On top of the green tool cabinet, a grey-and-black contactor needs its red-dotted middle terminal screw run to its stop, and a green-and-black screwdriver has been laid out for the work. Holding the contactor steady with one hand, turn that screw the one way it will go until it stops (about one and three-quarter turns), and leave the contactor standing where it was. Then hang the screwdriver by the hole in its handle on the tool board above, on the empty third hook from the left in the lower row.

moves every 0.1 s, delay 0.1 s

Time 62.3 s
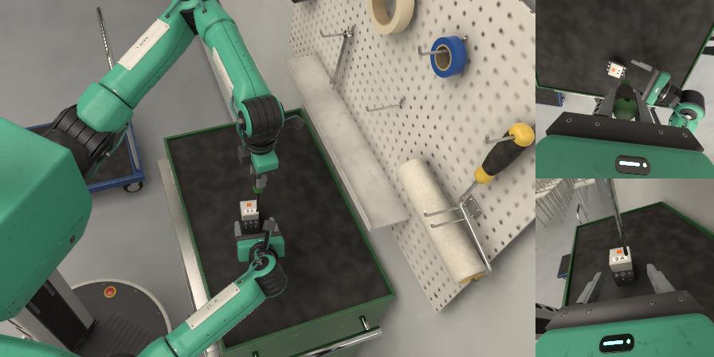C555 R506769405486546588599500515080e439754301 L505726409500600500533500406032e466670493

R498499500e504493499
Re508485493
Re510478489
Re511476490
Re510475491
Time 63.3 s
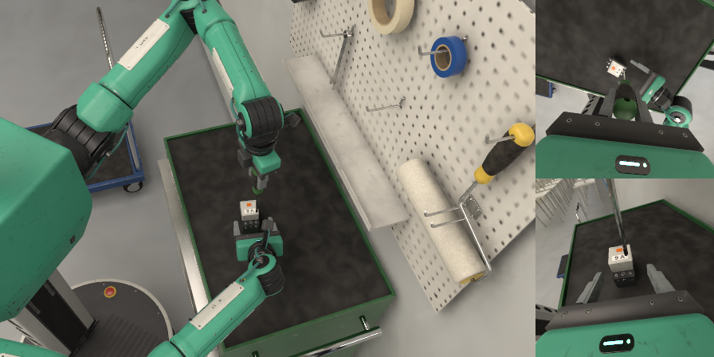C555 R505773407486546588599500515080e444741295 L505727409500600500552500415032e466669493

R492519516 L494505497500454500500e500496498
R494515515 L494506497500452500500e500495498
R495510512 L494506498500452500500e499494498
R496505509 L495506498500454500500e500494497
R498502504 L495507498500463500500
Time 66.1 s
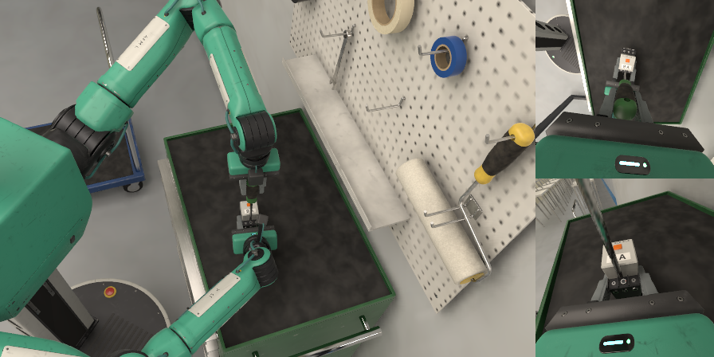C555 R503781416487546588599500515045e443746303 L502736407499600500599501515032e466666491

L499505499
L498504500
L498503500
hold
hold
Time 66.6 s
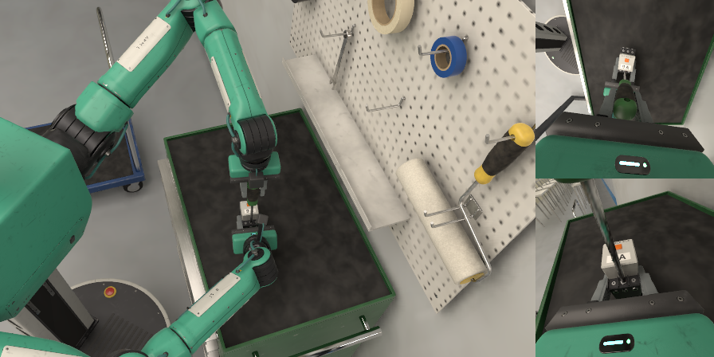C555 R503781416487546588599500515045e443746304 L503738407500600500599500514032e467666491

L498503500500512500500
L497504500500526500500e503509502
L497504500500541500500e504511502
L497504500500553500500e504511502
L497504500500559500500e503511503
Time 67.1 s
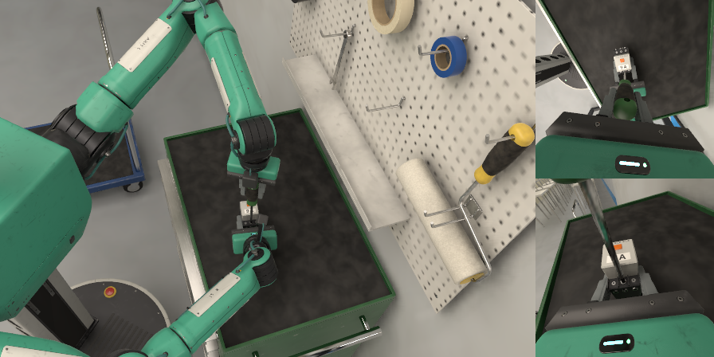C555 R503781416487546588599500515045e443746304 L502738407499600500595501470032e467668492

L496504501500559499500e502512504
L497504501500559499500e502512504
L497504501500560499500e502511504
L498504502500560499500e501511504
L498504502500560499500e500511504
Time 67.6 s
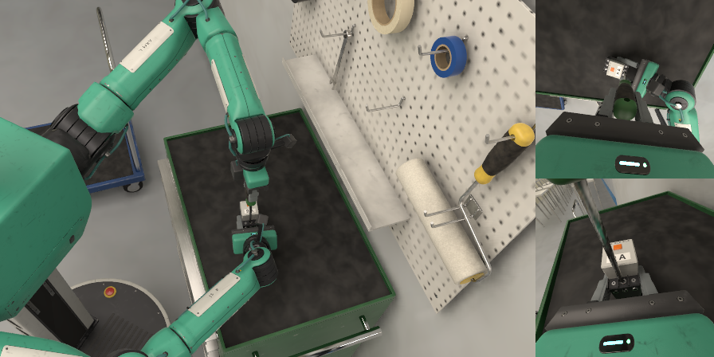C555 R503781416487546588599500515045e443746304 L501738408500600501518501402032e468673493

L499504502500559499500e501511503
L500504502500560499500e501510503
L500504502499560500500e500508503
L500504501500560500500e501509503
L500504501500560499500
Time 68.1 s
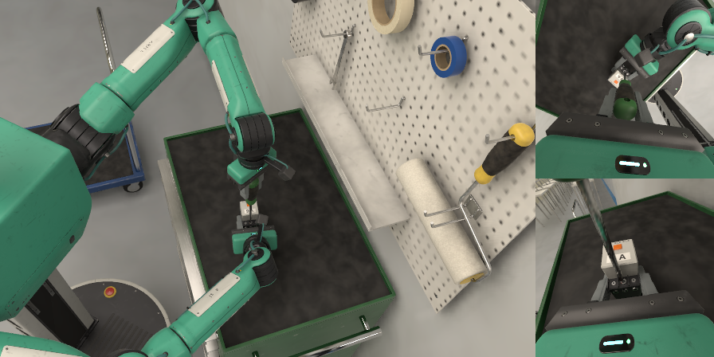C555 R503781416487546588599500515045e443746304 L501738409500600500421500438032e468677495

L500504500500560499500
L501504500499559500500
L501504500500559500500
L501504499500560500500e503507501
L500504499499560499500e503510500
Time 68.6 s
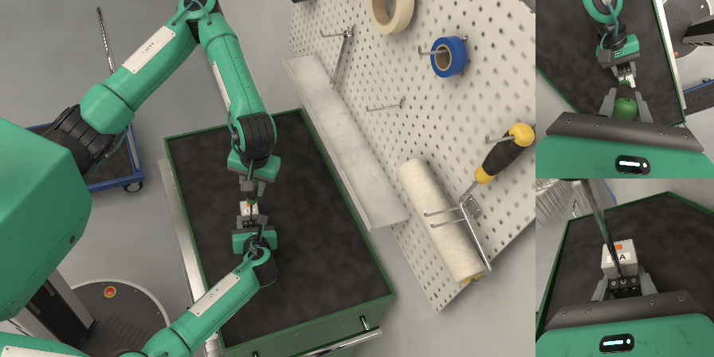C555 R503781416487546588599500515045e443746303 L502738409500600501409499541032e468678495

L500504499499560500500e502507501
L500504498499560500500e502504500
L500504497500559500500e503504500
L499504497500559500500
L499504497499560500500
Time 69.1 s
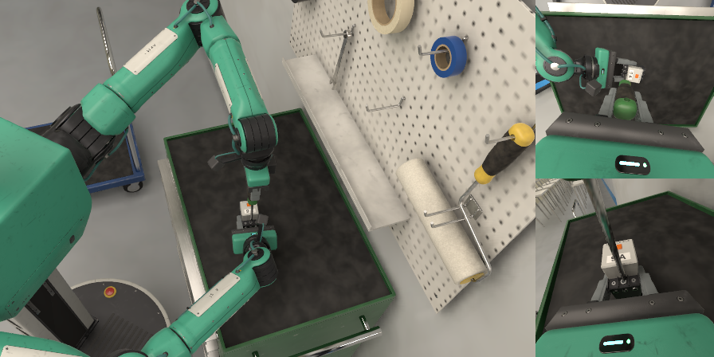C555 R503781416487546588599500515045e443746303 L503738408500600501494499600032e470680494

L499504498499560500500
L498504498499560500500e502506500
L498503498499556500500e502506500
L498498498499536500500
L498494499499512499500
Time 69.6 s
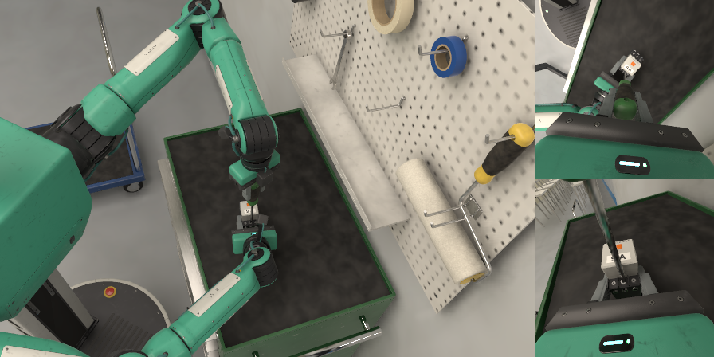C555 R503781416487546588599500515045e443746303 L503738408499600501582500557032e471681494

L498493500500491499500
L498495500500476500500
L499498500500461500500
L499499501500450500500e500500500
L499499501500444500500
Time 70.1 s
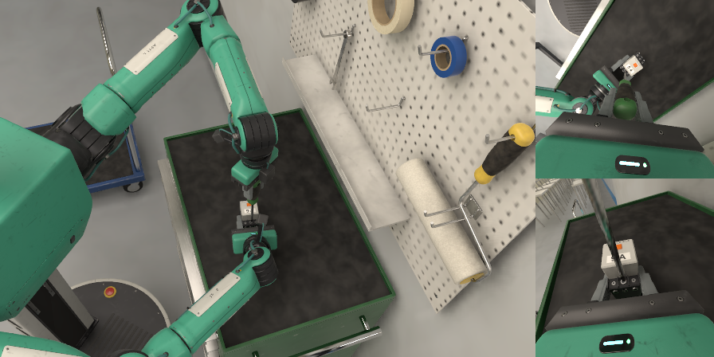C555 R503781416487546588599500515045e443746303 L503737408500600500555500583032e470680494

L498499501500443500500
L498498501500443500500e499499501
L497498501500443500500
L497499502500443500500
L497499501500443500500
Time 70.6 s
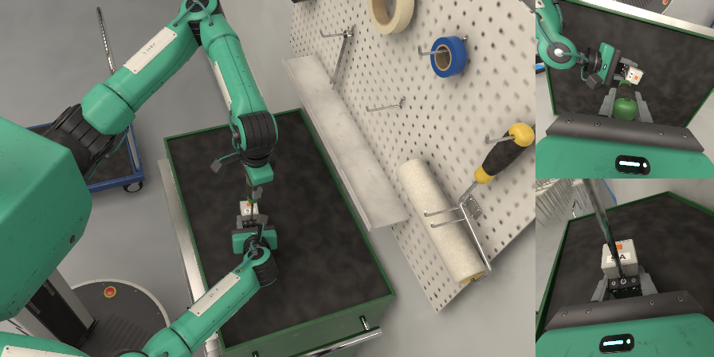C555 R503781416487546588599500515045e443746303 L503737409500600500455500590032e469679495

L497498500500443500500e499500501
L496499500500443500500
L496499500500444499500
L497498499500444499500
L497499498500443500500e500497500
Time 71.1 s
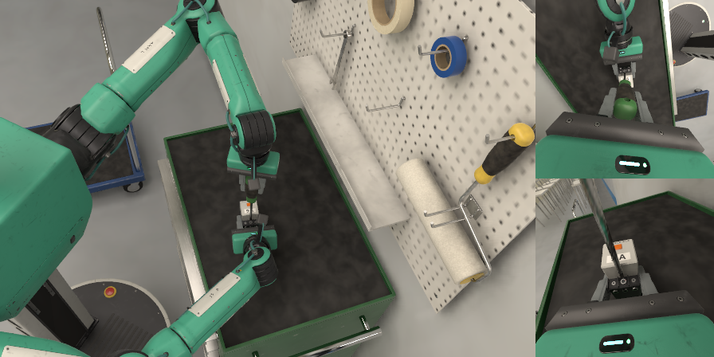C555 R503781416487546588599500515045e443746303 L502737409500600500400500507032e468678495

L497499498500443500500
L497499498500443500500
L497498498500443500500
L497498498500443500500e500495498
L498499497500443499500
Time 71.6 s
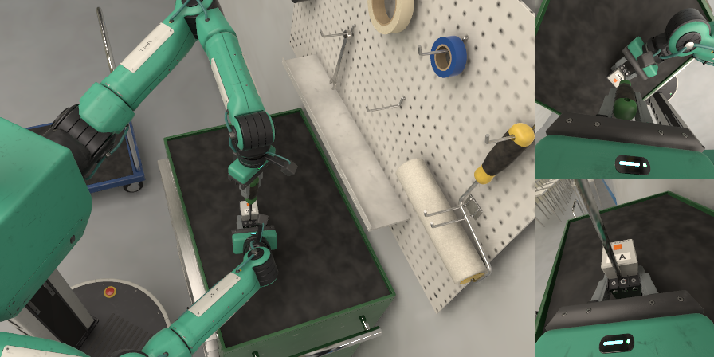C555 R503781416487546588599500515045e443746303 L501737409500600500445500417032e467675494

L499499497500443500500
L499498497500443500500e501492496
L499498498500443500500
L499499498500444500500
L500499498500443500500e500491496
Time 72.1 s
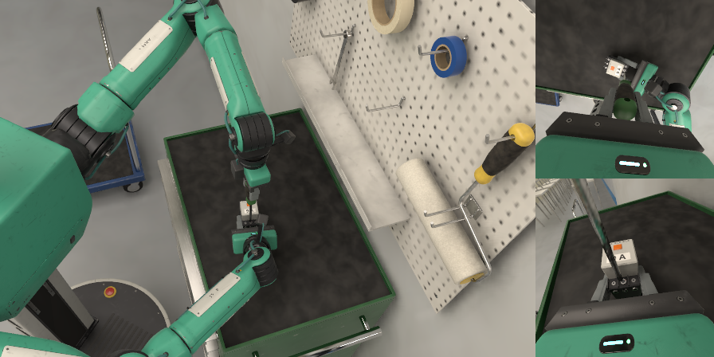C555 R503781416487546588599500515045e443746303 L501737407500600500545500410032e467671493

L500499499500443500500
L501499499500443500500
L501498499500445500500e499490496
L500498499500455500500
L499498500500467500500
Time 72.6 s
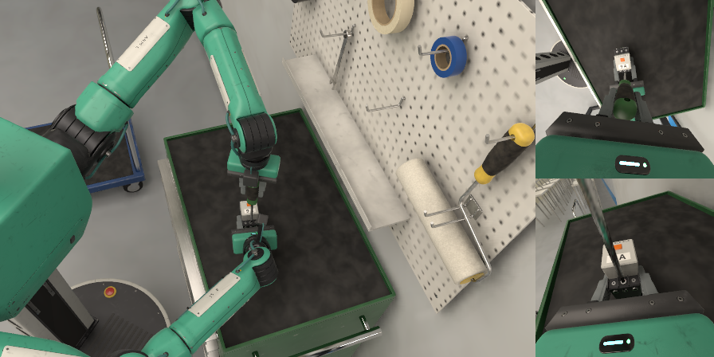C555 R503781416487546588599500515045e443746303 L502737407500600500600500491032e466665491

L499498500500482500500
hold
hold
L498503501
L498505503
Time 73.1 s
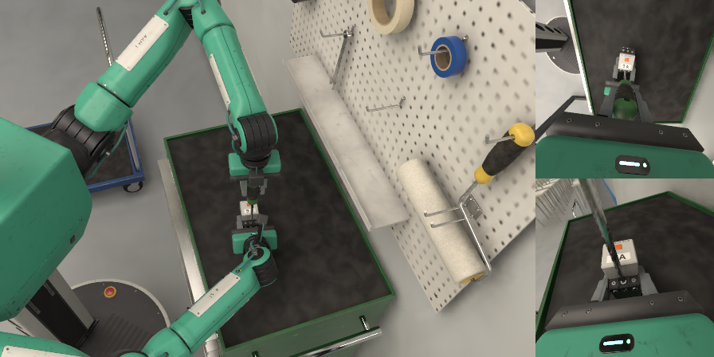C555 R503781416487546588599500515045e443746303 L503737407499600500599501513032e466664490

L498506502
L498504501500502499500
L498503500501512499500e503506501
L498504500501525500500
L499504500501541500500
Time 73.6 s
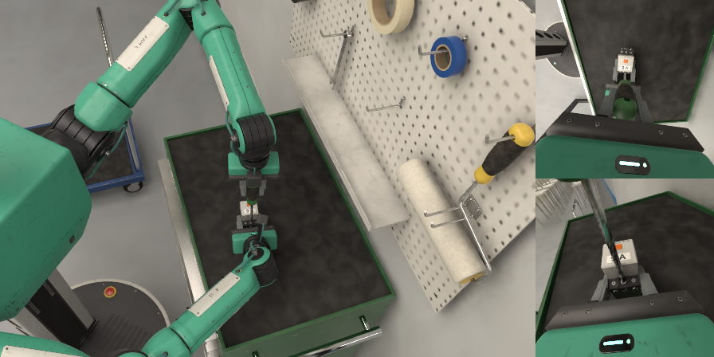C555 R503781416487546588599500515045e443746304 L502738408500600500600500502032e466666491

L498504500500553500500
L498504501500559500500e504513503
L498504501501560499500e504513503
L498504501501560499500e504511502
L499504501501560499500e503510503
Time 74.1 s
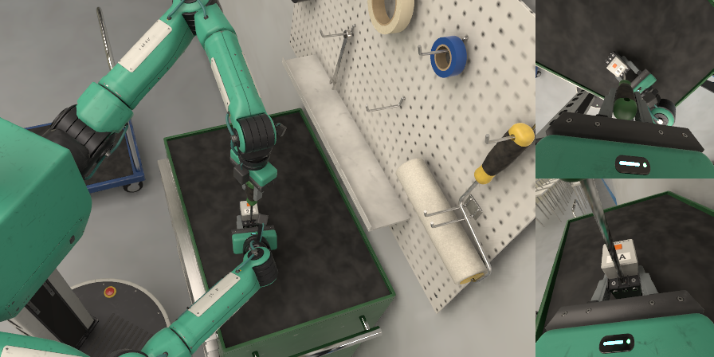C555 R503781416487546588599500515045e443746304 L502738408499600500557500418032e467670493

L499504501500560499500e503509501
L499504501500561499500e502509502
L499504500500561499500e503509501
L499504500501560499500e503508501
L499504500500560499500e502507501
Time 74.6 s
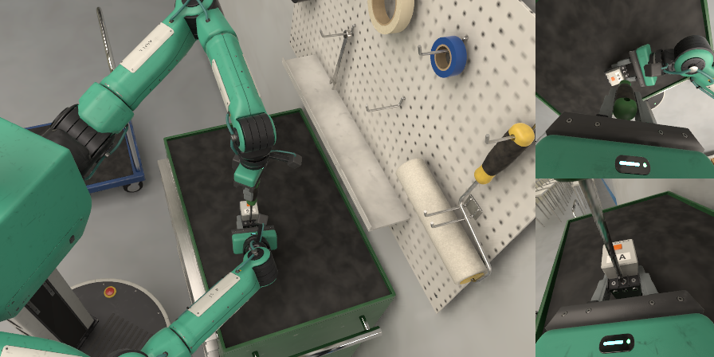C555 R503781416487546588599500515045e443746304 L502738408499600500453500412032e468674494

L499504501500560499500e501508502
L499504501500560499500e502508501
L500504500500560499500e502508502
L500504500500561499500e502507501
L500504500500561499500e502507501
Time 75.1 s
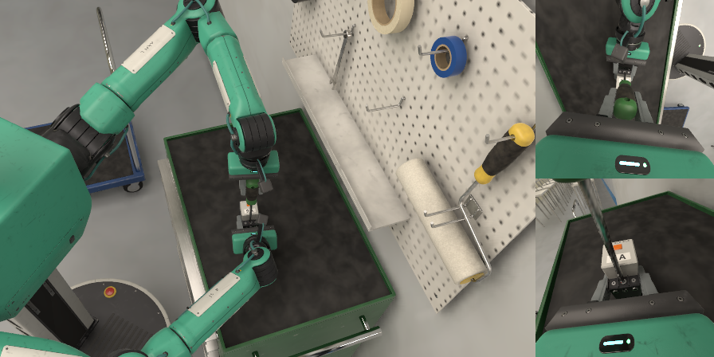C555 R503781416487546588599500515045e443746304 L502738409499600500400499501032e469677494

L500504500500560499500e501506502
L500504499500560499500e502506501
L500504499500560499500
L500504499499560499500
L499504499499560499500
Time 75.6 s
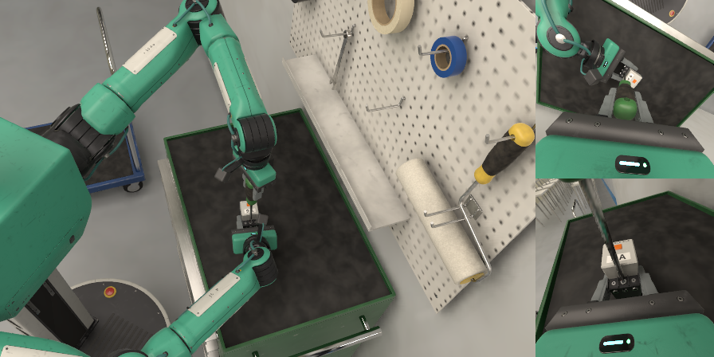C555 R503781416487546588599500515045e443746304 L502738408499600501455499589032e469679494

L499504499499560499500e501507501
L499504499499561499500e502508500
L499504499500559500500e502507501
L499504499500548500500
L498503499500535500500
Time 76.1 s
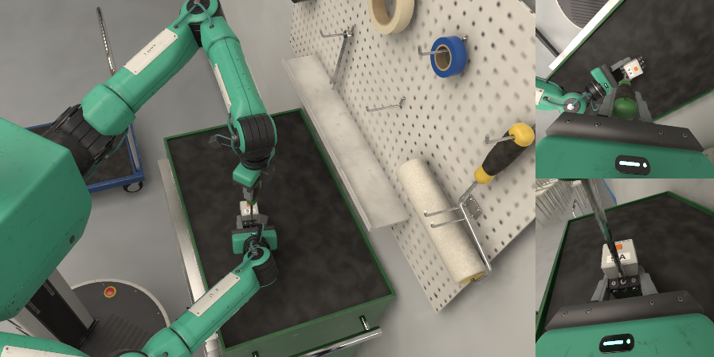C555 R503781416487546588599500515045e443746303 L503738408500600500557500582032e470681495

L498498499499519500500
L498493500499508500500
L498488500
L498488499
L498492499
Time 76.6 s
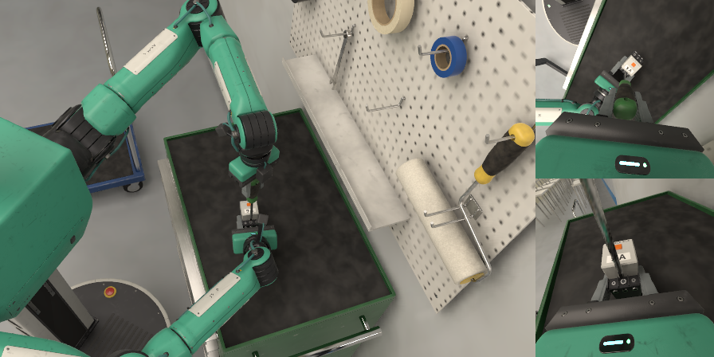C555 R503781416487546588599500515045e443746303 L502736408499600500575501566032e469681495

hold
hold
hold
R499499499501500500526
hold
hold
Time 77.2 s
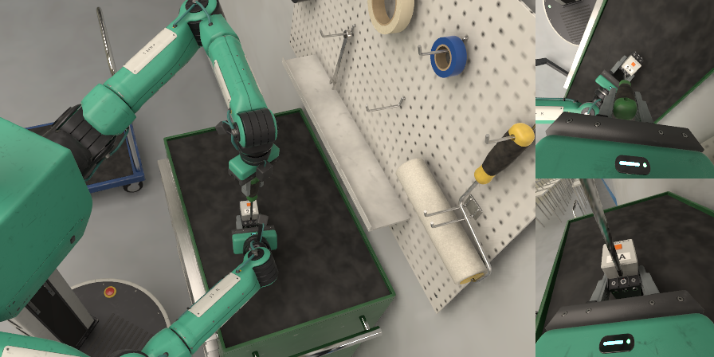C555 R503782416487545588599500515059e443747303 L502735408499600500575501566032e469680495

hold
R498496498 L499498499500496500500
R499491495 L499497499500490500500
R500482490 L498495499500481499500
R501472487502501500500 L498493499501470499500
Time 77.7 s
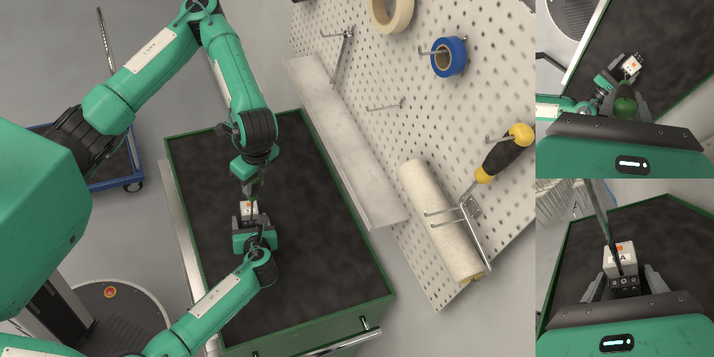C555 R503779415487545588599500515071e443746302 L503734408499600500568501573032e469680495

R501462489504502500500 L498492499501461500500e501497499
R500456494506503501500 L498491499500457500500
R500452499508504501500 L498491500499455500500
R500451501509505501500 L498491500500454500500
R499453504510504501500 L498491499500455500500
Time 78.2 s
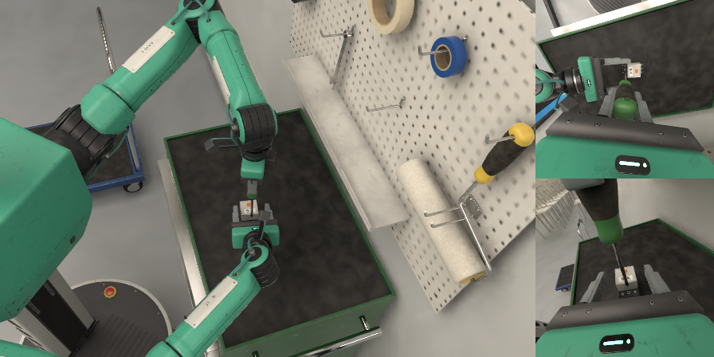C555 R504758411491536593600499509071e444741293 L503730408500600500500500600032e469678495

R498459507510504501500 L499491499500455500500e500495498
R498472512508504501500 L499491500500455500500e500497499
R498484517506503501500 L498491501500454500500e499496499
R497494518 L498492502500454499500
R497499514 L499493503500454499500
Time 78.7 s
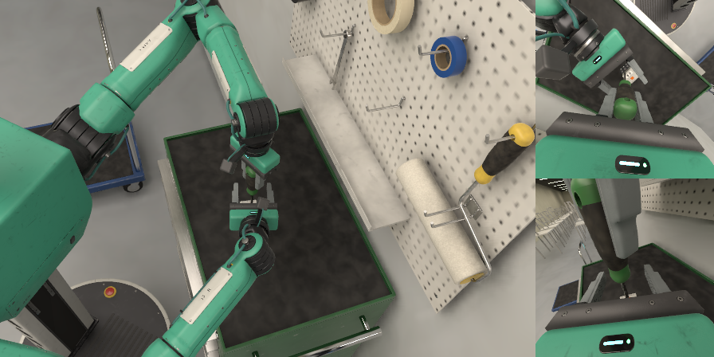C555 R504743418497523597600500503071e444740294 L503726409500600500426500567032e468674494

R498500508501500500500 L499493504500455500500
R498500503 L499493504499455500500e497500502
L498494505500454500500e496502505
L498494506500454499500e496501503
L499494506500454499500
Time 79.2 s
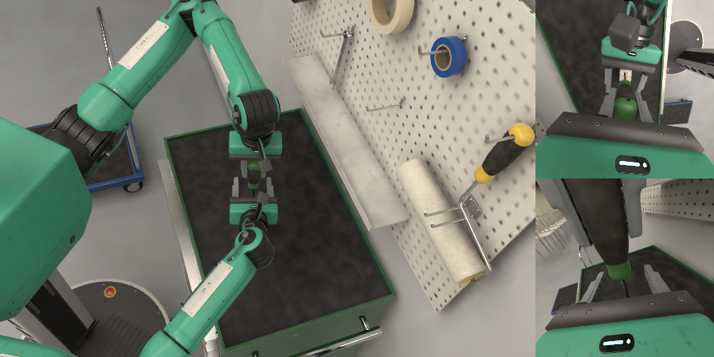C555 R504743421497522598600500503071e444741297 L503723411500600500401500489032e465673496

L499494506500455500500
L499494505499455500500
L499494505500455500500e496499503
L499494505500456500500e498501502
L499494505500457500500
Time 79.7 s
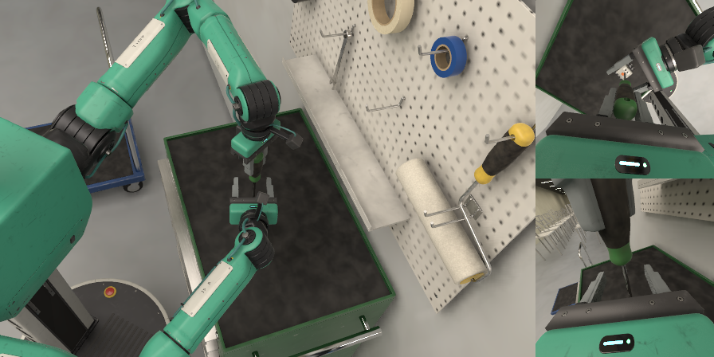C555 R504743421497522598600500503071e444741297 L503721414500600500441500419032e462673497

L498495505500464499500
L498496503500475499500
L498497501500486500500
hold
L499498500500499500500
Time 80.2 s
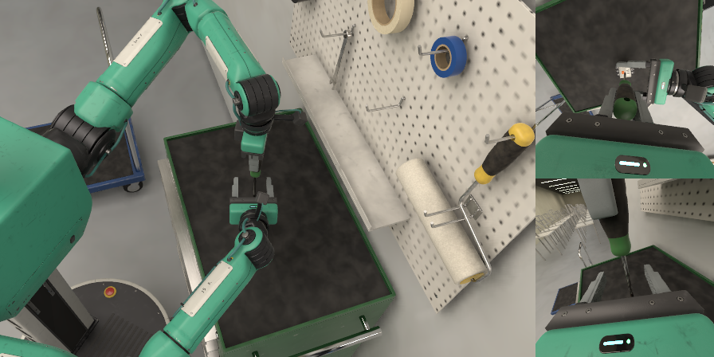C555 R504743421497522598600500503071e444741297 L503720416501600500486500401032e461672499

hold
hold
R498499499500500500460 L498499499
R498499499500500500460
R498499499500500500460
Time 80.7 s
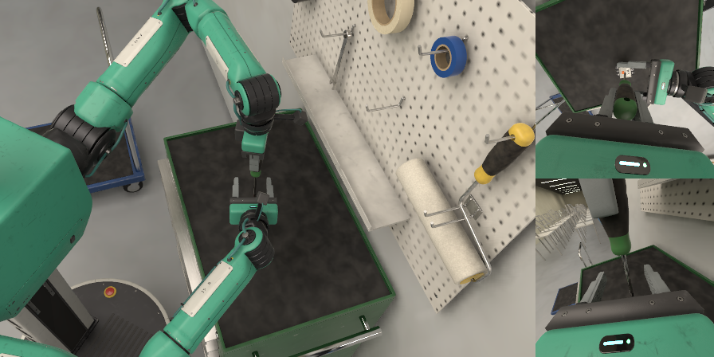C555 R504743421497522598600500503059e444741297 L504720416501600500486500401032e461672499

R498499500500500500460
R498499500500500500470
hold
R498498499500500499500
hold
hold
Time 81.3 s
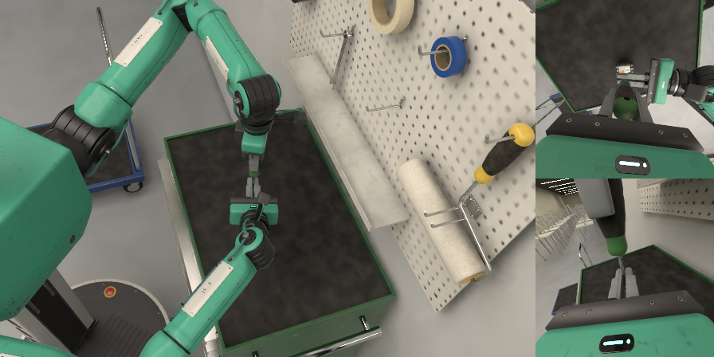C555 R504743421497522597600501503005e444741297 L503720416500600499486500401032e461672499

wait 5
L499499500500499500519
hold
hold
L498499499501500499500
R498499500500500502500 L501499499500500497500
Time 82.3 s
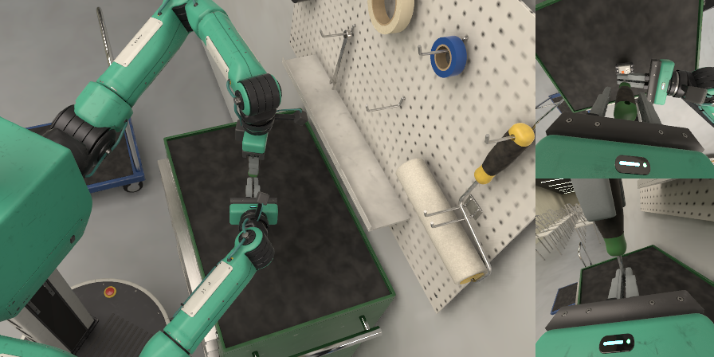C555 R504743421497522597600500503005e444741297 L504720416500600499487499401051e461673499

R498499500500500507500 L507500498499500493500
R497498500501500513500 L515501498499500487500
R497498499502500519500 L522502498499500480500
R498498499502500522500 L525504498498500477500
R498498499502500523500 L524505497498500476500
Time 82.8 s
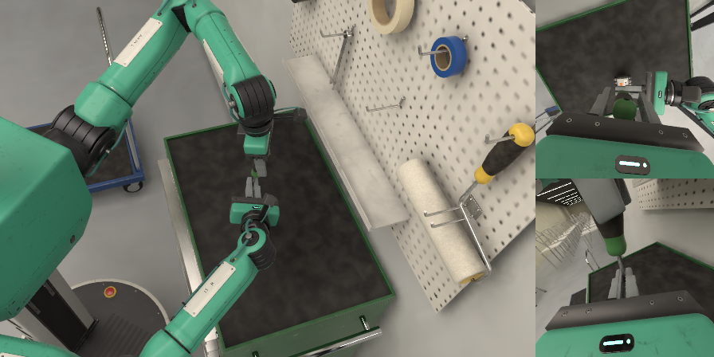C555 R504743421493519598598518503005e444742298 L510720416519598498487500401051e460675500

R498497500502500523500 L522506497498500475500
R498498500503500523500 L520507498498500474500
R497497500503500523500 L517509498497500475500
R498498500502500523500 L515510498497500475500
R498498499502500520500 L512509498498500478500
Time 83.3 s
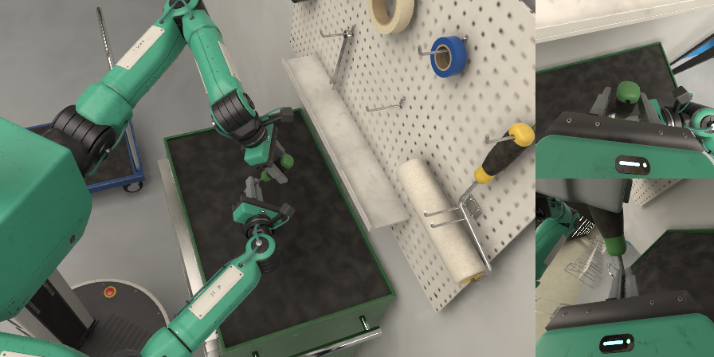C555 R503743421487509599582557506005e443744302 L522725414559580492486500401051e458688505

R498498499502500516500 L508507498499500483500
R498498499501500510500 L504504499499500489500
L500501499
L499499500500500498500
hold
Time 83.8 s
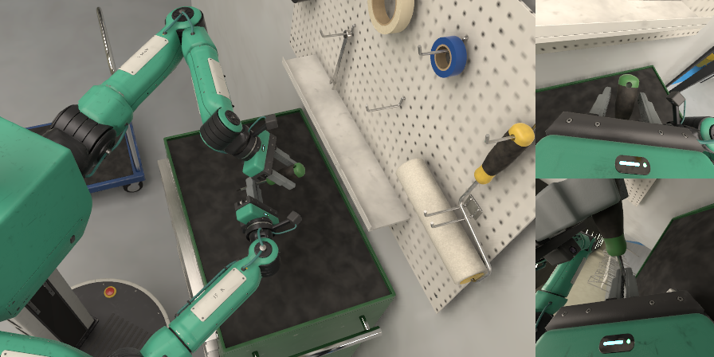C555 R503742421486502599565575508005e443746303 L527728413578562489486499401051e457699508

L498499499
hold
hold
L498499500500500500460
L498499500500500500460
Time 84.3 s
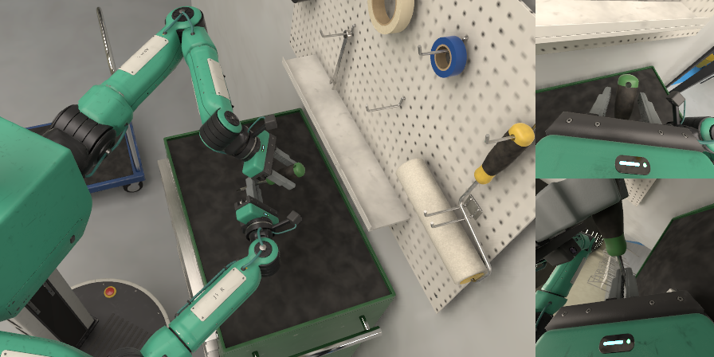C555 R503742421486502599565575508005e443746303 L527728413578561489486500401051e457699507

L498499500500500500463
hold
hold
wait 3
R498498499500501500540
R498498499500501500540
